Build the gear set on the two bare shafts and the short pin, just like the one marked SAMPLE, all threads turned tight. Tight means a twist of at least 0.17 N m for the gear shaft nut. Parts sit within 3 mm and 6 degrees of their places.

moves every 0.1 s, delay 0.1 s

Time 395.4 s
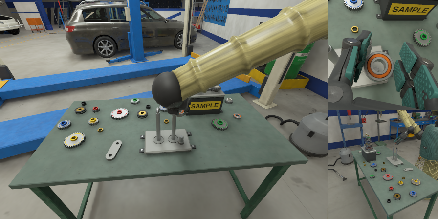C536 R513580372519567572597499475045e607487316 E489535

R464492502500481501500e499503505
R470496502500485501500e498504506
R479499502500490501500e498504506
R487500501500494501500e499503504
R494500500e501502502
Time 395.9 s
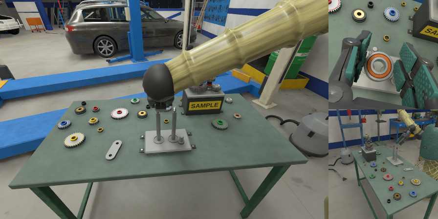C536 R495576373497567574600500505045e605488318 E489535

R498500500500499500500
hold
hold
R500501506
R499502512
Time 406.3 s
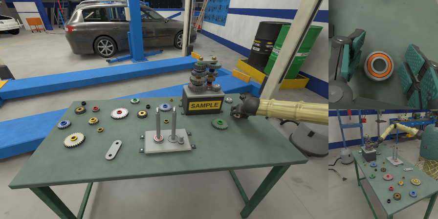C536 R616637435519567572596500474062e667556300 E489535

hold
R500499499500500500474
hold
hold
R499499500
R499498500
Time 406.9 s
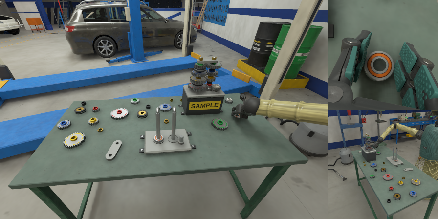C536 R616637435519567572596500474046e667556300 E489535

R499493500
R498486499
R494478497500499500500e503501494
R488472494500498499500
R479473489500495500500
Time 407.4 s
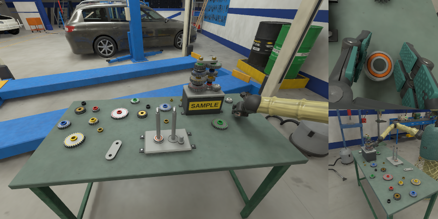C536 R615631435519567572597500474046e668556298 E489535

R470477485500493500500
R461477481500491500500
R454475478500489500500
R451474475500488500500e501495495
R450474475500488500500e499495499
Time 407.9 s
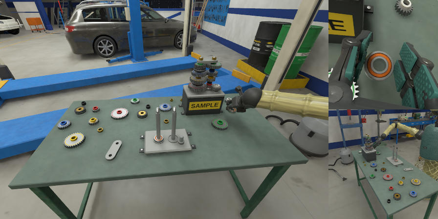C536 R598618426509567574599500488046e669554294 E489535

R449474475500488500500
R449474476500488500500
R450474475500488500500
R450473475500487500500
R449473475500487501500e491479505
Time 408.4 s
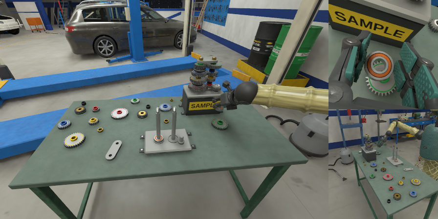C536 R571604413493567574600499510046e667547295 E489535

R449473475499488501500e489478507
R450474475499488500500
R450475475500487500500
R449474475500487500500
R449475475500488501500e481471510
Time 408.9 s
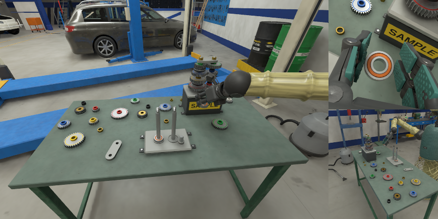C536 R545590400477567571595499532046e660533299 E489535

R448477475500488501500e480473511
R449481475500487501500e478474511
R456486478500489500500e480477510
R463490481500491500500e482481510
R474495487499494501500
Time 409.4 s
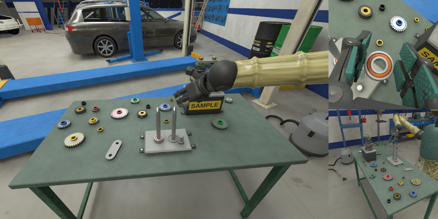C536 R519579387462567564586499551046e649517304 E489535

R484498493499496501500
R493500497
R497500499
hold
hold
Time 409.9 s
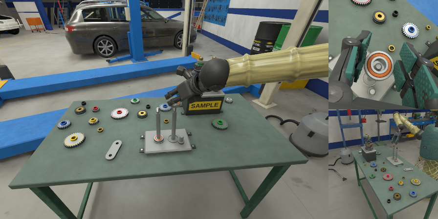C536 R511578383458567561582500557046e645514307 E489535

hold
hold
hold
R501500499
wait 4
R499504502
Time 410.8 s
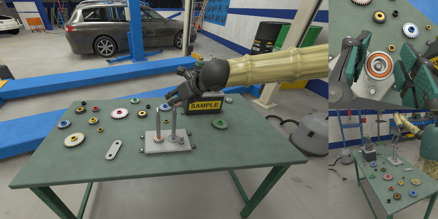C536 R511578383458567561582500557046e645514306 E489535

R499508503
R499513503
R499515501
R499517499
R500519499e501510508
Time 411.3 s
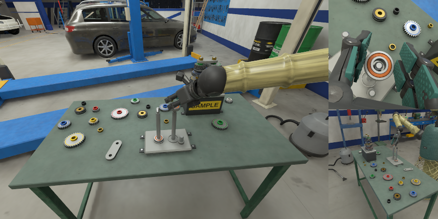C536 R511584384458567561582500557046e644515309 E489535

R500525500e501514511
R500532500e500516514
R499538499e499519517
R499540499
R500541499
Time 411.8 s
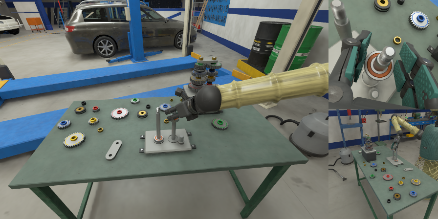C536 R511601384458567561582500557046e644522316 E489535

R500542499
R500542499e500526518
R500540499e499528518
R500534499
R500527499
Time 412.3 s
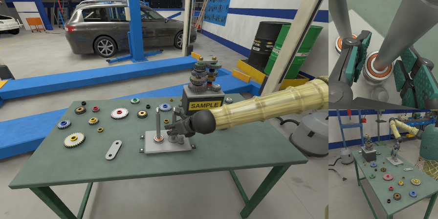C536 R511624384458567561583500556046e642535326 E489535

R500518499
R500511499
R500505499
hold
hold
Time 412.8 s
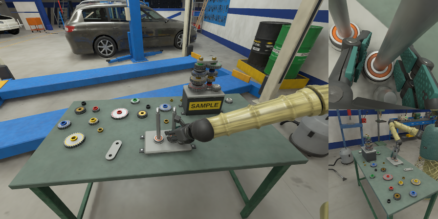C536 R511631384458567561582500557046e642541330 E489535

R500499500500500500500
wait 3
R499500500500500500512
hold
hold
R500499499
hold
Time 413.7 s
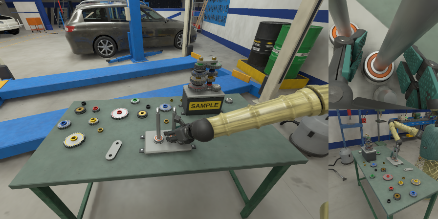C536 R511631384458567561582500557058e642541330 E489535

hold
hold
R500494500
R500486499
R501474497
R501463496
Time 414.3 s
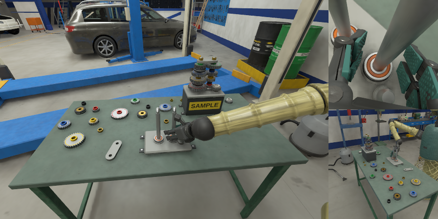C536 R511628384458567561582500557058e642539328 E489535

R502452496e506472477
R502446496e507470473
R503443496e506469471
R502443496e505471471
R501445496e504475473
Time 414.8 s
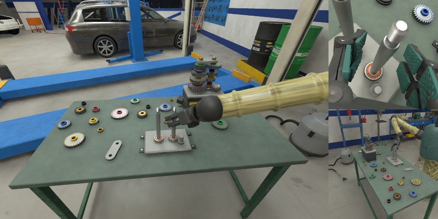C536 R512603382457567561582501557058e646525315 E489535

R500450498500501499500e501477478
R495457503500504499500
R488467508500507500500
R479481514500510500500
R474494520500514499500
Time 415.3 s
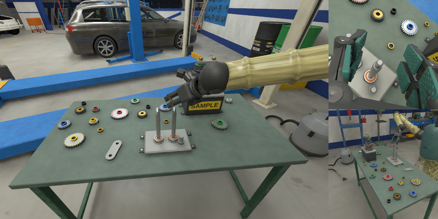C536 R511578382461567563585500552058e643511307 E489535

R467506524500518499500e439469535
R463513526500520500500
R463518527501521500500
R464520527501521500500
R463522526501521500500e421492537
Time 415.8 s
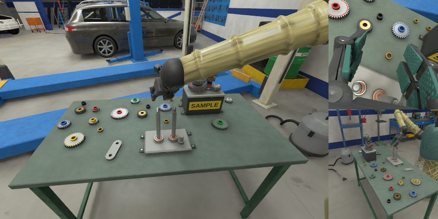C536 R494581395484567572598500522058e609495324 E489535

R464523526501522500500e422500535
R465524526500522500500e423505531
R465524526500521500500e425510527
R464524526501521500500e426516524
R464524526501521500500e428521522
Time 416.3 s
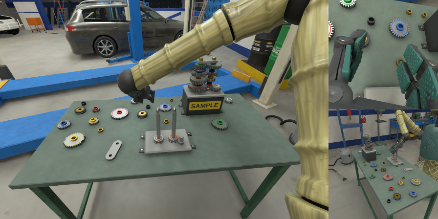C536 R475593410513567573598500482058e568495341 E489535

R464524526500521500500e431526520
R465523525500521499500e434531517
R465524525501521499500e435537515
R464524526501521500500e437541513
R465523527501521500500e439545511
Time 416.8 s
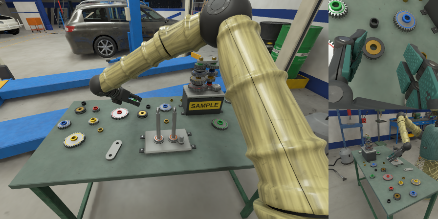C536 R456606424541567561583499445058e531510352 E489535

R465523526501520500500e440551508
R467522524501519500500e443553504
R469521523501518500500e445557500
R473518521501516500500e449556496
R476517518501514500500e452558493
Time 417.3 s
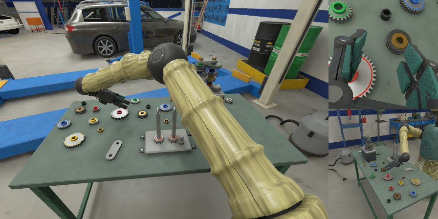C536 R437617437561567542557500418058e499538355 E489535

R482512514501510499500
R489509509501506499500
R496504505501503500500
hold
R501499502
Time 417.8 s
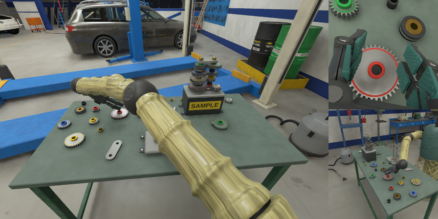C536 R429624443568567530541499409058e481561351 E489535

R500499501
R500500500500500500493
R500502499
R500506499
R500514499
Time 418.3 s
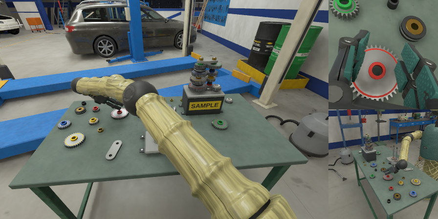C536 R429624443568567530541500409051e481561351 E489535

R500520499
R501520499
R500514499
R500507499
hold
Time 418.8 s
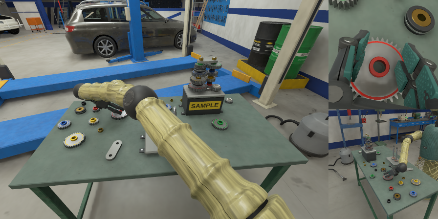C536 R429632443568567530541500409051e480566351 E489535

hold
hold
R500499500500500500471
hold
hold
hold
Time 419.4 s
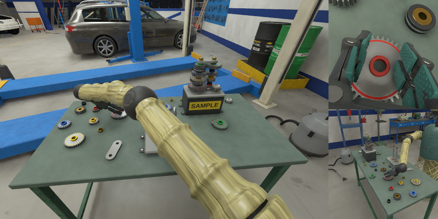C536 R429633443568567530541500409037e480566351 E489535

hold
hold
R500498500
R500493500
R501484499500499500500
R504471496501497500500e514471505
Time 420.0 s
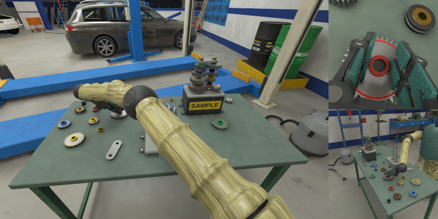C536 R429632442568567530541499409033e480565351 E489535

R508461491501495500500
R515463485500492500500
R521467479500489500500
R527467474499486500500e551436503
R530464472499484500500e556437499
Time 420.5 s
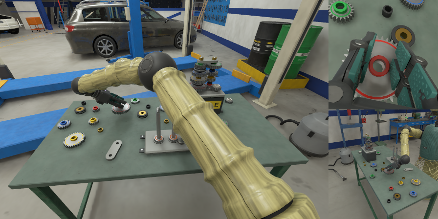C536 R436616435562566542555501417033e495540353 E489535

R531462470499483500500e556440494
R531462469499483500500
R531462469499483500500
R532462469500483500500e557455484
R532462469500483500500
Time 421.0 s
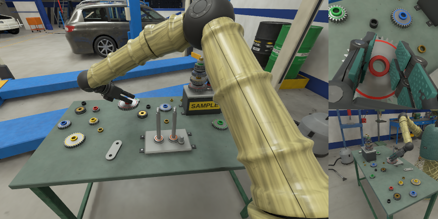C536 R453598420545567560580500440033e525509349 E489535

R532463469499483500500
R532464469499483500500e562469479
R533466468500482500500e565475478
R535471467500482500500e567480476
R536476465500482500500e569486475
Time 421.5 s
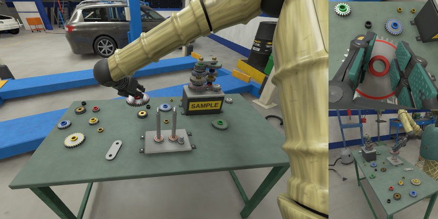C536 R470581403522567571595501470032e558491338 E489535

R536481464500482500500e570493475
R536486465500482500500e569499475
R532492469499484499500e561504478
R526497474499488499500
R517499482500492500500
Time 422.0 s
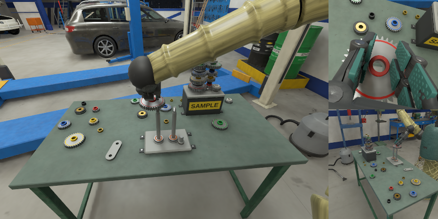C536 R488575385499567574600500501032e594488326 E489535

R510499490500495500500
R504498495
hold
hold
hold
